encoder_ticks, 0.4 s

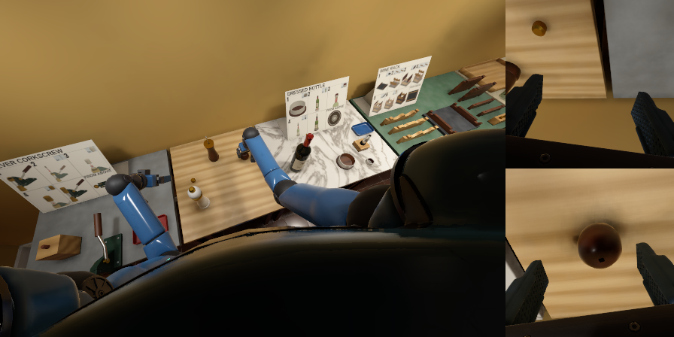R joints -9 23 66 0 -74 0, 622 -125 78, 26 4 -97, -17 99 0, 94. L joints 23 3 108 18 -87 -35, 523 329 178, 48 -13 -87, 26 97 0, 94. Torso joints 830. Base. Camera 92 -17 897, 45 -12 -88, -26 -97 0
1940,2308,2805,2049,1203,2047,94,2310,2080,3276,2253,1063,1649,94,830,0,0,2048

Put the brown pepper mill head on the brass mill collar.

1925,2370,2611,2048,1336,2053,81,2309,2079,3277,2252,1063,1649,94,831,0,0,2048
